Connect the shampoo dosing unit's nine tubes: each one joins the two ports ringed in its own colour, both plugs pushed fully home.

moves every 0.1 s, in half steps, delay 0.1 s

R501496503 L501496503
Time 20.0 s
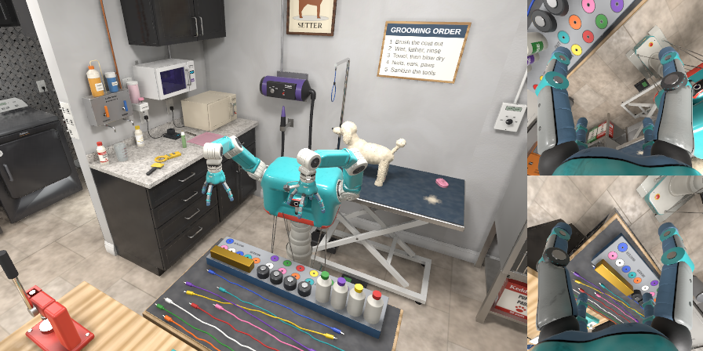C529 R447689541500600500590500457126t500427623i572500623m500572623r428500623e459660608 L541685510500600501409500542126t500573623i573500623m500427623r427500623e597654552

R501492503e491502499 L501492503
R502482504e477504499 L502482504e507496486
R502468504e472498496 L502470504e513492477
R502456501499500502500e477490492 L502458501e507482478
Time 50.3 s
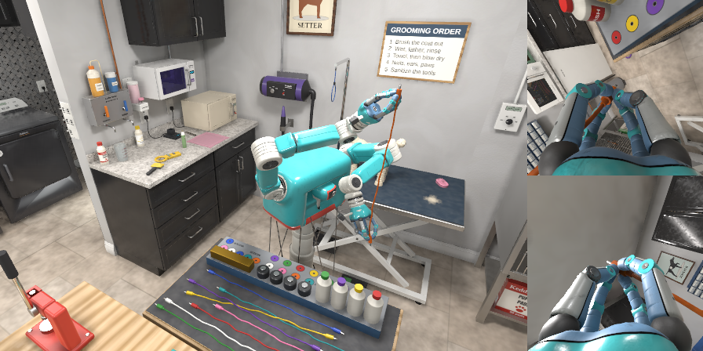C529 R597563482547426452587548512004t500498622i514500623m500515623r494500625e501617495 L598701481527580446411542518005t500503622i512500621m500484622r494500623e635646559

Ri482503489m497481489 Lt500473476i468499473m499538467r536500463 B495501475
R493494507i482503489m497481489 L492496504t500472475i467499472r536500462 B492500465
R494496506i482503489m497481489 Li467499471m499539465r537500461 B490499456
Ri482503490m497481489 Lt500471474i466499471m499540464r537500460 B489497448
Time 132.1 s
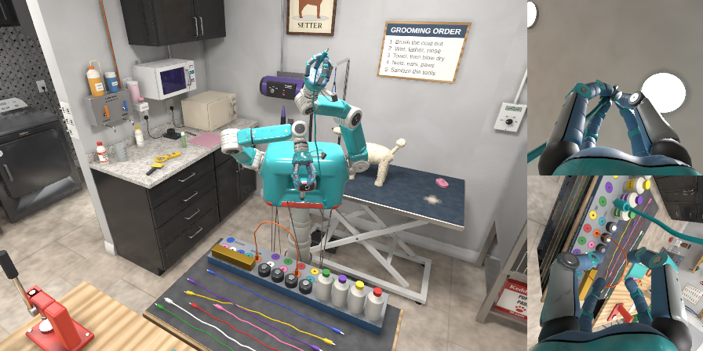C529 R539659515505580441435458437044t500471623i529500623m500529623r472500624e466631556 L547541501515419444599510511003t500500621i513500621m500484622r493500623e591610575

R499498502
hold
hold
hold
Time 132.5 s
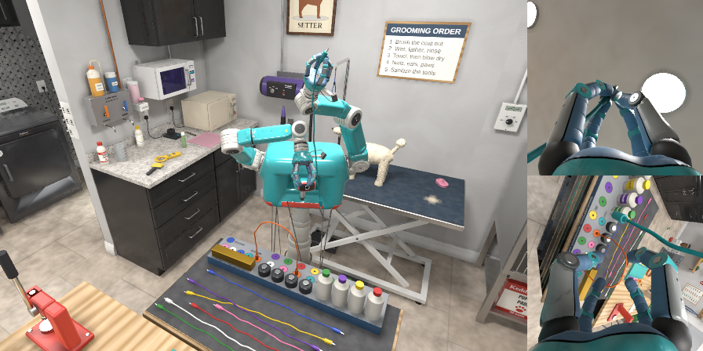C529 R539659515506580441435458437044t500471623i529500623m500529623r472500624e466631556 L547541501515419444599510511003t500500621i513500621m500484622r493500623e591610575

hold
hold
hold
hold
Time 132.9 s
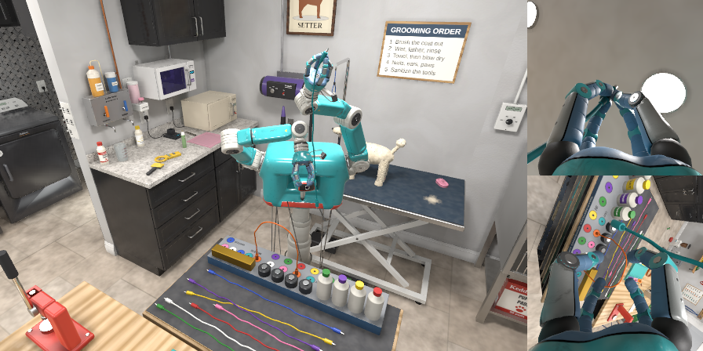C529 R539659515506580441434458437044t500471623i529500623m500529623r472500624e466631556 L547541501515419444599510511003t500500621i513500621m500484622r493500623e591610575

hold
Li471499477
Li471499477
Li471499477m499535473
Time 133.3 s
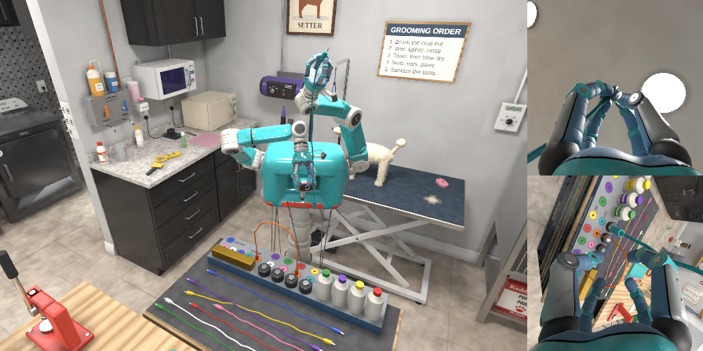C529 R539659515506580441434458437044t500471623i529500623m500529623r472500624e466631556 L547541501515419444599510511003t500500621i513500621m500484622r493500623e591610575

Li471499477m499535473
Li471499477m499535473
Li471499477m499535473
Li471499477m499535473
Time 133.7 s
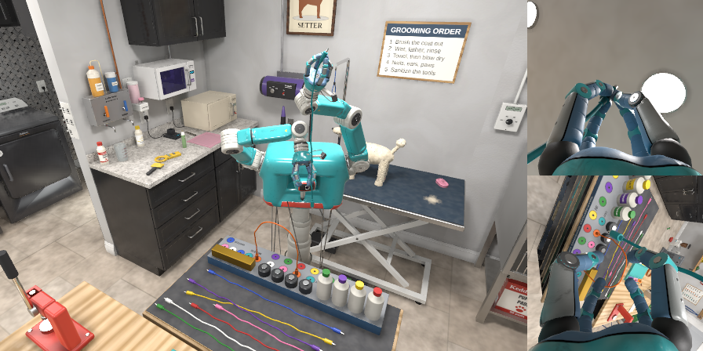C529 R539659515506580441434458437044t500471623i529500623m500529623r472500624e466631556 L547541501515419444599510511003t500500621i513500621m500484622r493500623e591610575

Li471499477m499535473
Li471499477m499535473
Li471499477m499535473
Li471499478m499535474
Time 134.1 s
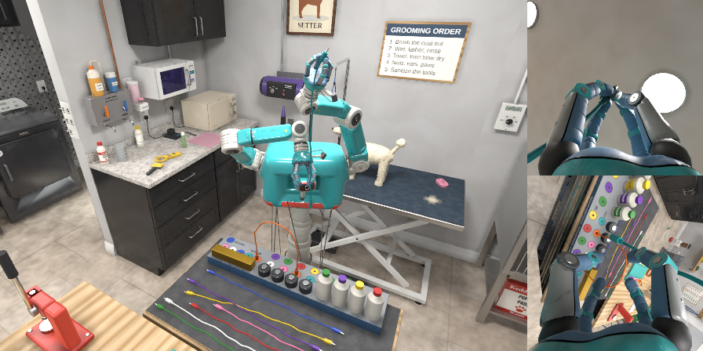C529 R539659515506580441434458437044t500471623i529500623m500529623r472500624e466631556 L547541501515419444599510511003t500500621i513500621m500484622r493500623e591610575

Li471499478m499535474
Li471499477m499535473
Li471499477m499535473
Li471499477m499535473
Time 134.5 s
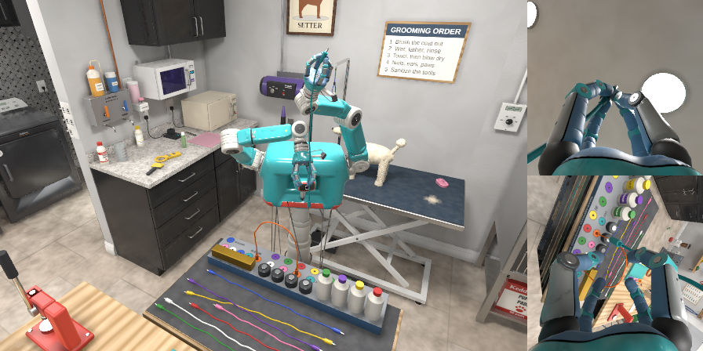C529 R539659515506580441434458437044t500471623i529500623m500529623r472500624e466631556 L547541501515419444599510511003t500500621i513500621m500484622r493500623e591610575

Li471499477m499535473
Li471499477m499535473
Li471499478m499535473
Li471499478m499535473
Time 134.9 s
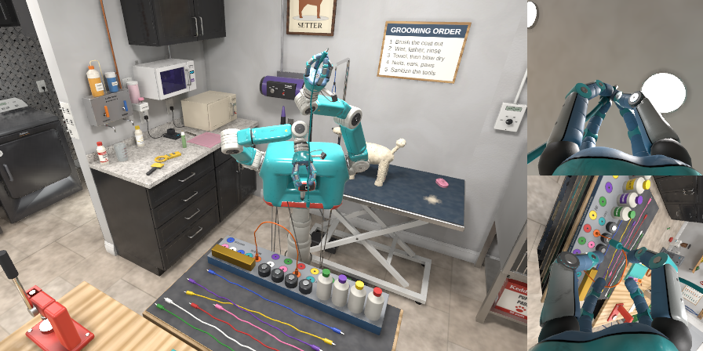C529 R539659515506580441434458437044t500471623i529500623m500529623r472500624e466631556 L547541501515419444599510511003t500500621i513500621m500484622r493500623e591610575

Li471499478m499535473
Li471499478m499535473
Li471499478m499535473
Li471499478m499535473
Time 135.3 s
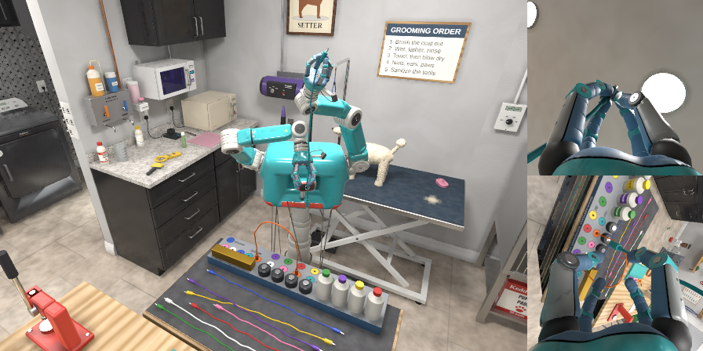C529 R539659515506580441434458437044t500471623i529500623m500529623r472500624e466631556 L547541501515419444599510511003t500500621i513500621m500484622r493500623e591610575

Li471499478m499535473
R501508498 Li471499478m499535473
R503522492 Li471498478m499535473
R503536485 Li471498478m499535473
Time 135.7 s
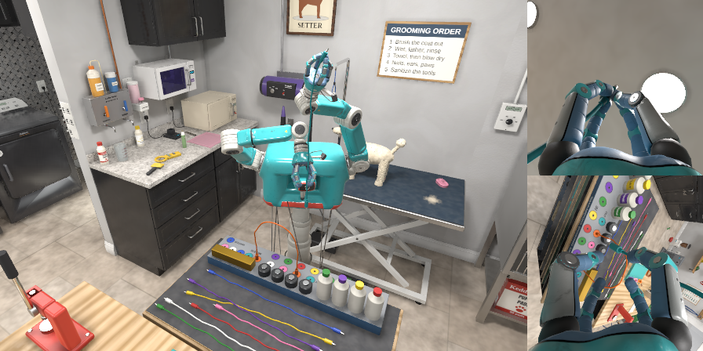C529 R539662514506580441434458437044t500471623i529500623m500529623r472500624e466632555 L547541501515419444599510511003t500500621i513500621m500484622r493500623e591610575

R504544479 Li471498478m498535473
R505546477500498500500 Li471498478m498535473
R507542476e504518486 Li471498478m498535473
R505534477 Li471498478m498535473
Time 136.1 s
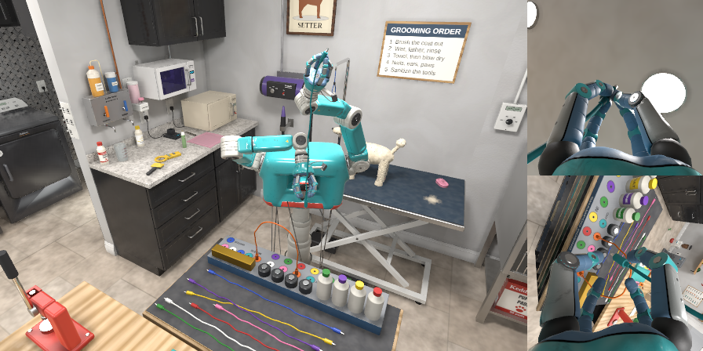C529 R540672509506580441435458437044t500471623i529500623m500529623r472500624e466637551 L546541501515419444599510511003t500500621i513500621m500484622r493500623e591610575

R504524479 Li471498478m498535473
R502516482 Li471498478m498535473
R502508487 Li471498478m498535473
R502502494 Li471498478m498535473
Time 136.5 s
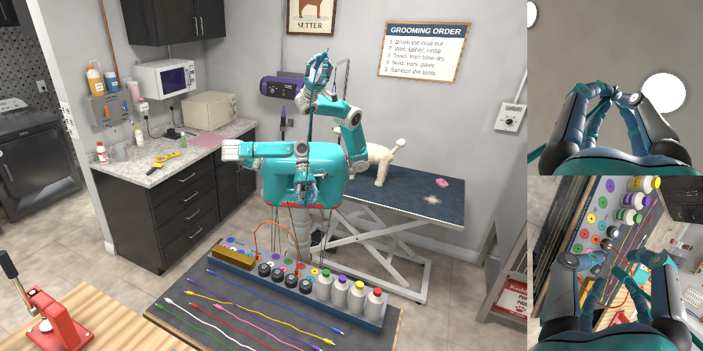C529 R541677504506580441435458437044t500471623i529500623m500529623r472500624e467640549 L546541501515419444599510511003t500500621i513500621m500484622r493500623e591610575

Li471498478m498535473
Li471498478m498535473
Li471498478m498535473
Li471498478m498535473
Li471498478m498535472
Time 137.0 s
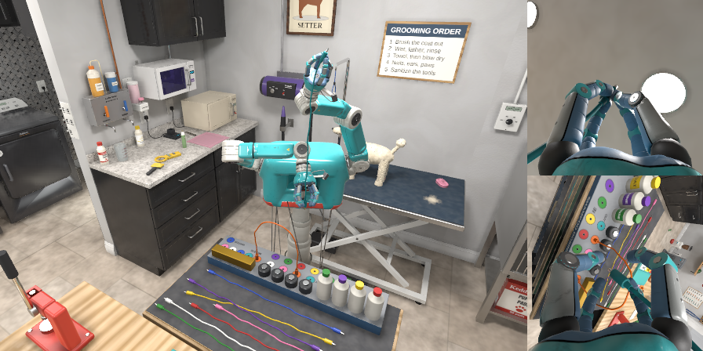C529 R541677504506580441435458437044t500471623i529500623m500529623r472500624e467640549 L547541501515419444599510511003t500500621i513500621m500484622r493500623e591610575

Li471498478m498535472
Li471498478m498535472
Li471498478m498535472
R495494504 Li471498478m498535472
R489492505 Li471498478m498535472
R488492507 Li471498478m498535472
R489492505 Li471498478m498535472
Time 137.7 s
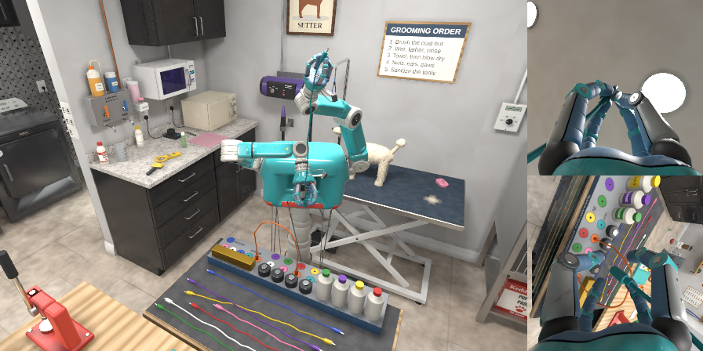C529 R539676505506580440435458437044t500471623i529500623m500529623r472500624e465639550 L546541501515419444599510511003t500500621i513500621m500484622r493500623e591610575

R495494504 Li471498478m498535472
Li471498478m498535472
Li471498478m498535472
Li471498478m498535472
Li471498478m498535472
Rt500502500i497500500m500497500r504500500 Li471497478m498535472
R498496503t500505500i494500500m500495500r506500500 Li471497478m498535472
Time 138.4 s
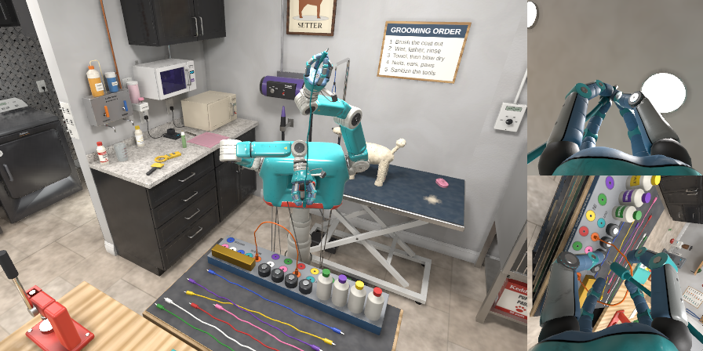C529 R539675505506580441435458437044t500471623i529500623m500529623r472500624e465639550 L547541501515419444599510511003t500500621i513500621m500484622r493500623e591610575

Rm500495500 Li471497478m498535472
Rt500505500i494500500m500495500r506500500 Li471497478m498535472
Rt500505500i494500500m500495500r506500500 Li471497478m498535472
Rt500505500i494500500m500495500r506500500 Li471497478m497535472
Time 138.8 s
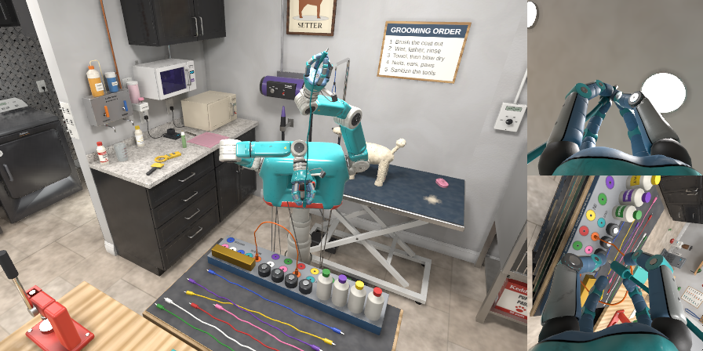C529 R538675505506580441435458437033t500477623i523500624m500523623r478500624e465639550 L546541501515419444599510511003t500500621i513500621m500484622r493500623e591610575

Rt500505500i494500500m500495500r506500499 Li471497478m497535472
Rt500505500i494500499m500494499r507500499 Li471497478m497535472
Rt500505500i494500500m500494500r506500500 Li471497478m497535472
Rt500505500i494500500m500495500r505500500 Li471497478m497535472
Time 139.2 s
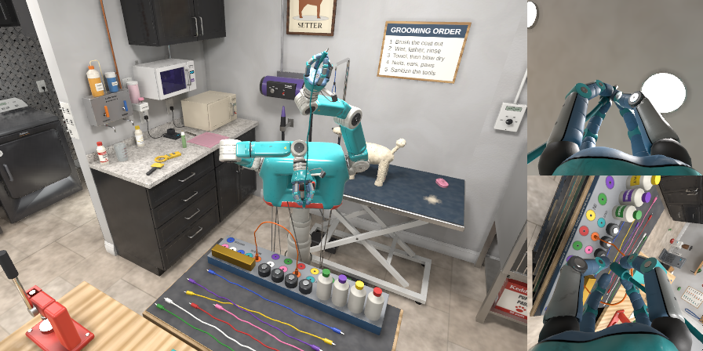C529 R538675505506580441435458437021t500483623i516500623m500518623r485500623e465639550 L546541501515419444599510511003t500500621i513500621m500484622r493500623e591610575

Rt500505500i500500499m500501500r505500500 Li471497478m497535472
Rt500505500i500500499m500501499r506500499 Li471497478m497535472
R499498502t500505500r506500500 Li471497478m497535472
Rt500505500r504500500 Li471497478m497535472
